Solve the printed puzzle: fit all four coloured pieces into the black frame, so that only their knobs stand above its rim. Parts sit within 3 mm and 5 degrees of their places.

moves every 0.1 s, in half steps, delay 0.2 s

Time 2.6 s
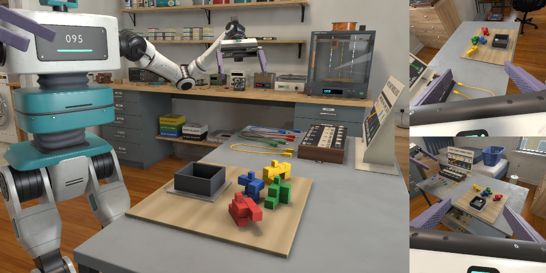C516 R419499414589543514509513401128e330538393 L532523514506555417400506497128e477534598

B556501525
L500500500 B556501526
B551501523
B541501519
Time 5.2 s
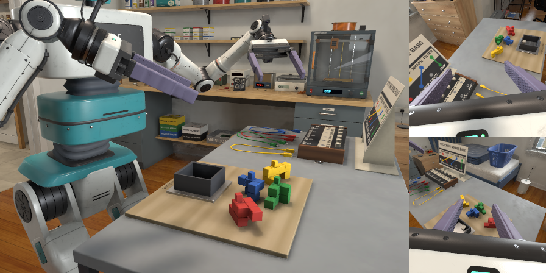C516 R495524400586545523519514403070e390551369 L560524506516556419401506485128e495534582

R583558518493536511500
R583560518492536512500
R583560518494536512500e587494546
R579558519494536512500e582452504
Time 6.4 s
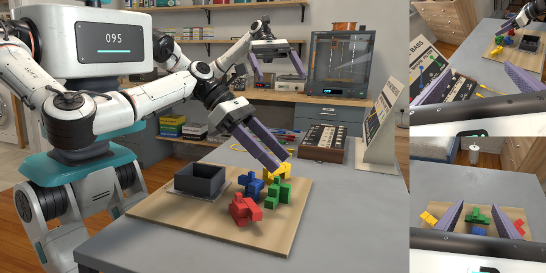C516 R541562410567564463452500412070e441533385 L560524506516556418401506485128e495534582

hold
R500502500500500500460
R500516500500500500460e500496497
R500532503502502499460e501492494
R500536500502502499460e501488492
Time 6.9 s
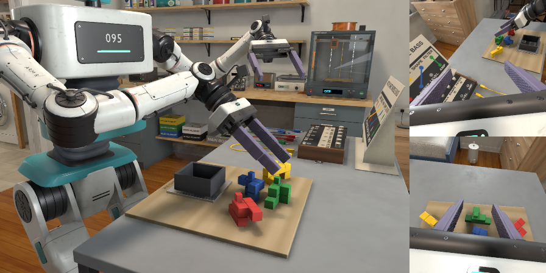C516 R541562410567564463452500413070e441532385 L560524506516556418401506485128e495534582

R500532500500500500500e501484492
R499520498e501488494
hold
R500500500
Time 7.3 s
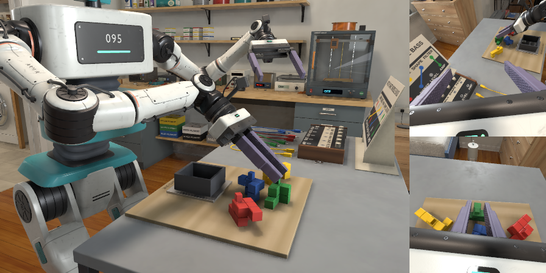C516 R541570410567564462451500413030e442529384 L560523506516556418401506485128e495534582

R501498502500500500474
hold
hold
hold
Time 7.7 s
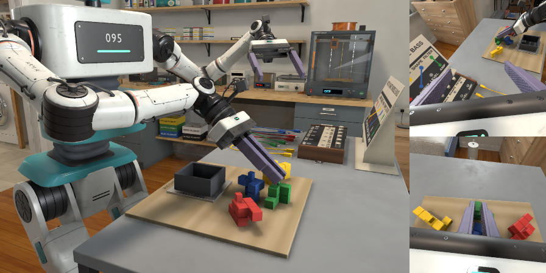C516 R541570410567564462451500413011e442529383 L560524506516556418401506485128e495534582

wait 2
R498478501500498500500e507476492
R497456500500494500500e507452479
R493450501501482502500e490438459
R488452504501470502500e475442449
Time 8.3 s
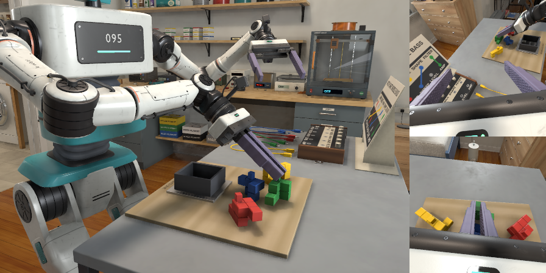C516 R541567410568564463452500412011e442527383 L560524506516556418401506485128e495534582

R479456506500464500500e462456446
R473464508500462500500
R467474511500462500500
R463480511500462500500
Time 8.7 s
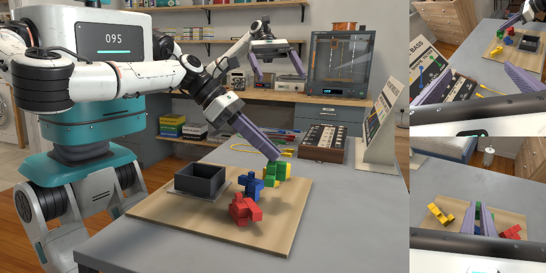C516 R537557411574564479473500404011e437515372 L560524506516556418401505485128e495534582

R460486511500462500500
R457492511500462500500
R457498511501462502500e437498466
R456500512501462502500e442494472
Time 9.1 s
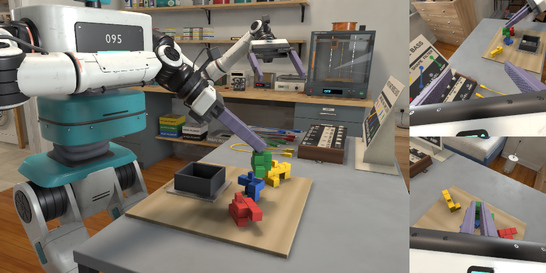C516 R529553414577564501502500400011e425512362 L560524506516556418401506485128e495534582

R455502511500462500500
R455502511500462500500
R456500512500462500500
R456500512498462501500
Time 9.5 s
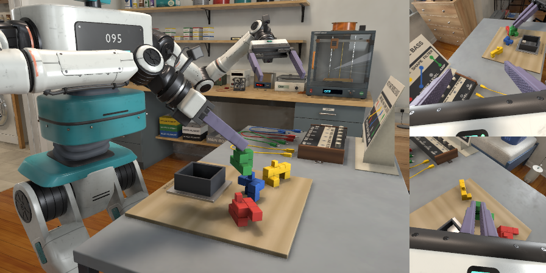C516 R519553416573564523530500405011e412510355 L560524506516556418401506485128e495534582

R455500511498462501500
R455500511500462500500
R455500511500462500500
R455500511500462500500
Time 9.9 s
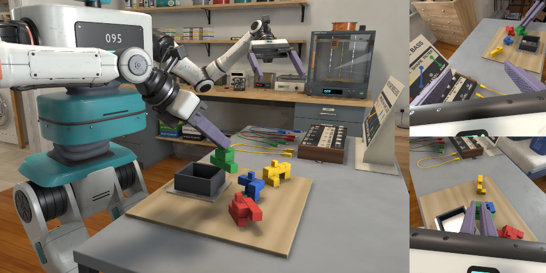C516 R509553419564564543556500417011e402506352 L560524506516556418401506485128e495534582

R453500512500462500500
R454502513500460500500
R457510511500462500500
R465518510501464502500
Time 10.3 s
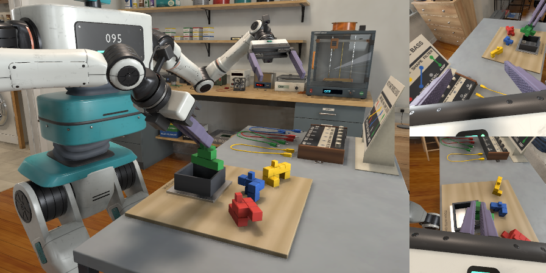C516 R499553421549564559577500436011e397509351 L560524506516556418401506485128e495534582

R479522506500472500500
R491520502500480500500
R497510500500490500500
hold
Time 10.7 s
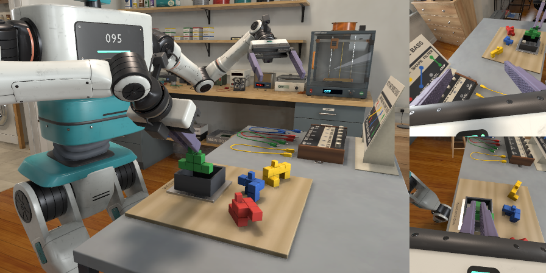C516 R492556422534564569590500456011e398513352 L560524506516556418401506485128e495534582

hold
hold
R501506502
R500510503
R498510501
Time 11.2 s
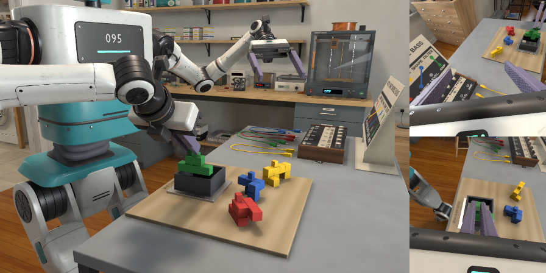C516 R492557422532564570591500459011e399514352 L560524506516556418401506485128e495534582

R500510500
R502510499
R500510500
R500510500
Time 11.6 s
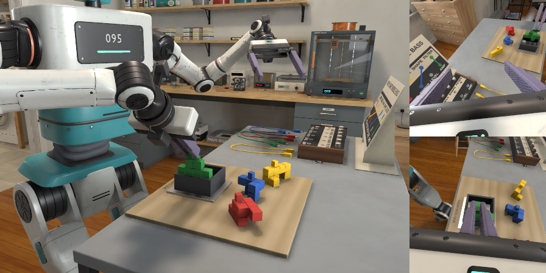C516 R492560423532564570591500459011e399516353 L560524506516556418401506485128e495534582

R500512500
R500512500
R500510500
R500510500
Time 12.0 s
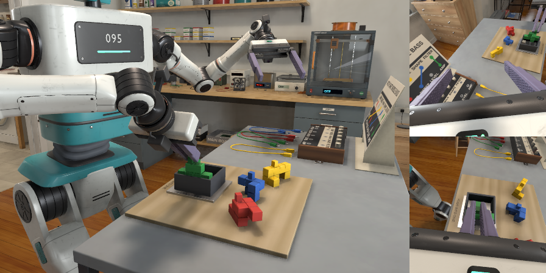C516 R492562423532564570591500459011e399517353 L560524506516556418401506485128e495534582

R500510500
R500510500
R500510500
R500510500
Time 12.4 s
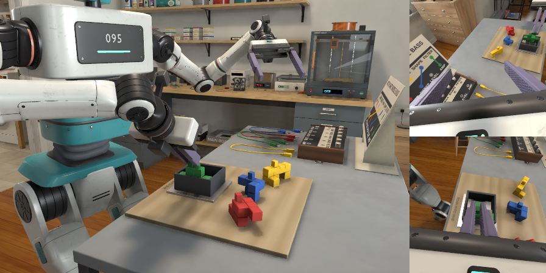C516 R492565423532564570591500459011e399518353 L560524506516556418401506485128e495534582

R500510500
R500510500
R500510500
R500512500
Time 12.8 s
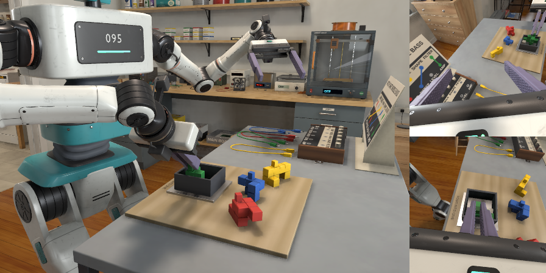C516 R492567423532564570591500459011e399519353 L560524506516556418401506485128e495534582

R500510500
R500506500
hold
hold
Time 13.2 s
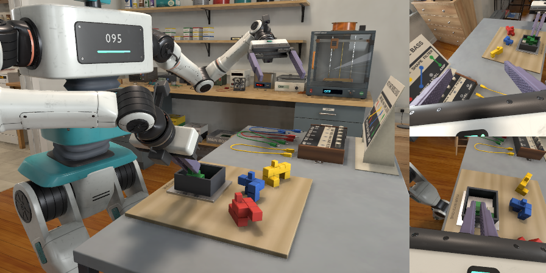C516 R492569423532564570591500459011e399520354 L560524506516556418401506485128e495534582

R500502500499500498510
R500502500499500498508
hold
hold
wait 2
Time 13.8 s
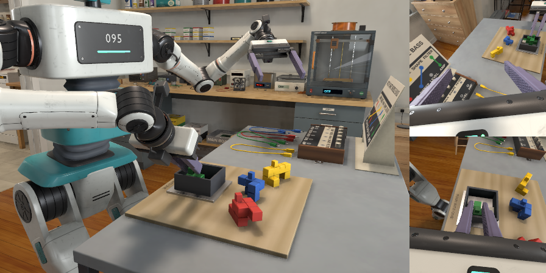C516 R492569423532564570591499459021e399520354 L560524506516556418401506485128e495534582

hold
hold
R500478500500500500540
R502458496500502500540e499472493
R513450484498514501540e493466491
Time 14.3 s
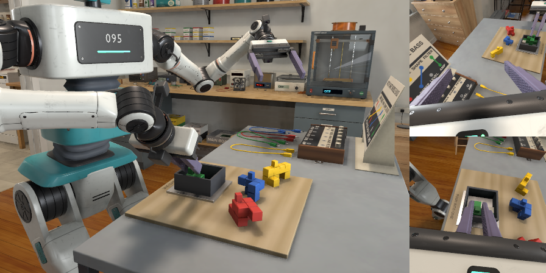C516 R492569423532564570591499459019e399520354 L560524506516556418401506485128e495534582

R525456470500528503540e483470491
R533472458500536500540
R538488452500538500521
R540494450500538500500
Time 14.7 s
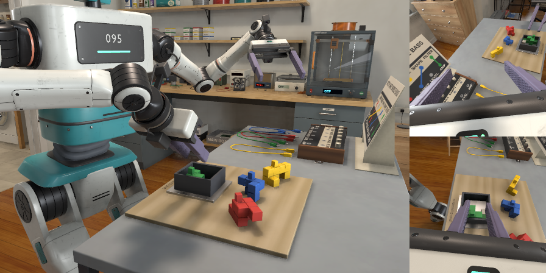C516 R495560419539565566586500449049e397514352 L560524506516556418401506485128e495534582

R540496450500536500500
R540496450500536500500
R541496449500538500500
R539500449498538501500
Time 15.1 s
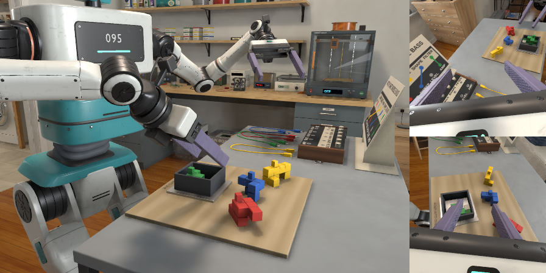C516 R504558409556565552568500427070e395511351 L560524506516556418401506485128e495534582

R537504450498538501500
R537512453498538501500
R533518458500536500500e517494502
R522520470500528500500
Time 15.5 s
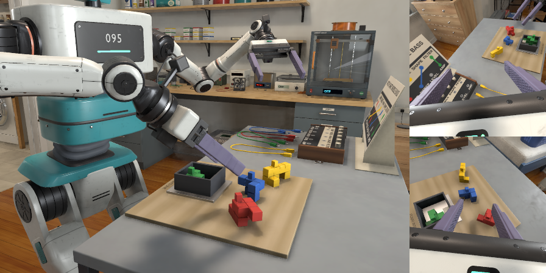C516 R512558397568565534545500410070e396507351 L560524506516556418401506485128e495534582

R510520484500520500500
R503512495
R502504499
hold
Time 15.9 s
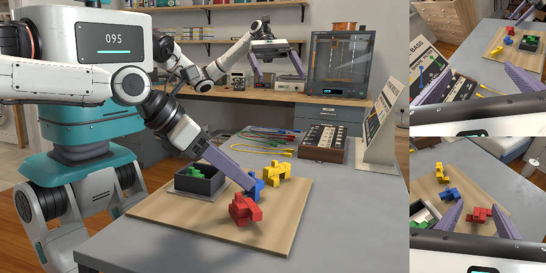C516 R518562391573566519525500403070e399508351 L560524506516556418401506485128e495534582

hold
R499520498498502501460
R497538500498502501460
R497538500500500500460
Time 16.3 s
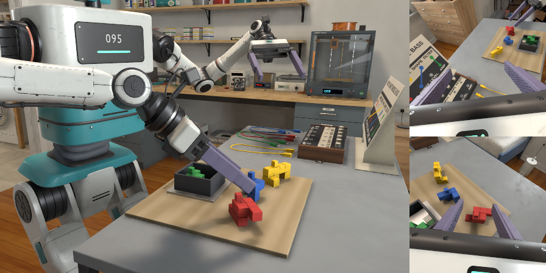C516 R518563391573566518523500403070e399508351 L560524506516556418401506485128e495534582

R499530498
R500516500500500500471
hold
hold
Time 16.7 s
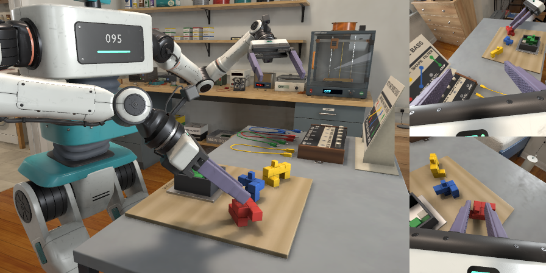C516 R517570390573566517523500403029e399512352 L560524506516556418401506485128e495534582

R500500500499500498470
hold
hold
hold
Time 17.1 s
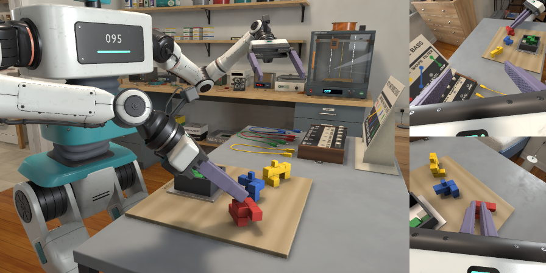C516 R517570391574566517523499403011e399513352 L560524506516556418401506485128e495534582

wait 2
R500480500
R500456500500504500500e496474495
R496432508500514500500e502466496
R491420520501526502500
R482430542501534502500
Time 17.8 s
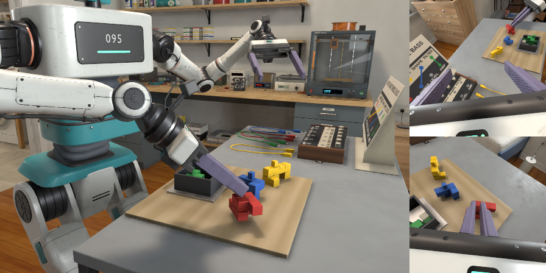C516 R517566391574565516522499402011e399510352 L560524506516556418401506485128e495534582

R474450564500536500500
R470472578499536498500
R466490586500536500500
R466498589500538500500e616512553
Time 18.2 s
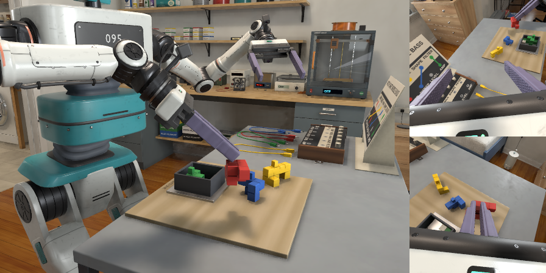C516 R513551399575566499499500400011e405507352 L560524506516556418401506485128e495534582

R464502587500538500500e624510570
R468514579500532500500e612506577
R473530565500526500500e591494573
R483534537500516500500e554486549
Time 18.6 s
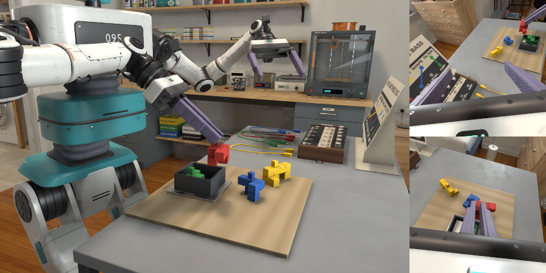C516 R506550418572565478471500404011e428510363 L560524506516556419401506485128e495534582

R494532512e521482519
R498522501e505488506
R500508500501500502500
hold
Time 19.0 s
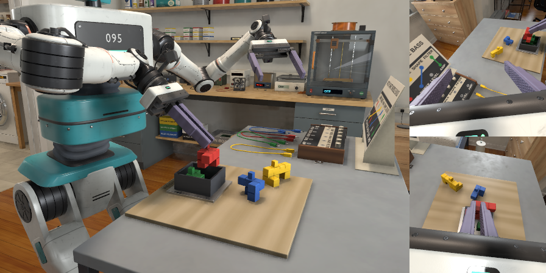C516 R502556427569565469459500409011e441507374 L560524506516556418401506485128e495534582

hold
R500502500
R500506500e501496502
R500508500498500501500e504486502
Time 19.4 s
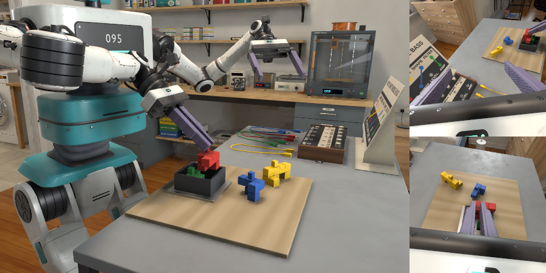C516 R502557427569566469459500409011e441507374 L560524506516556418401506485128e495534582

R500508500e505482503
R500512500e504484502
R500512500
R500510500
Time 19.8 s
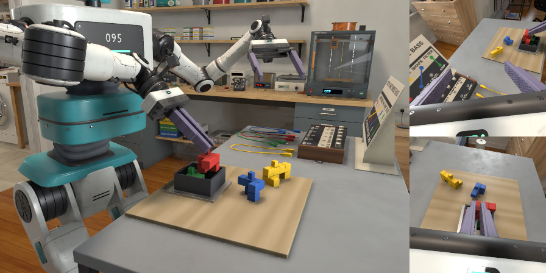C516 R502559427569566469459500409011e442504375 L560524506516556418401506485128e495534582

R498510501
R498510501
R500510500
R502510499
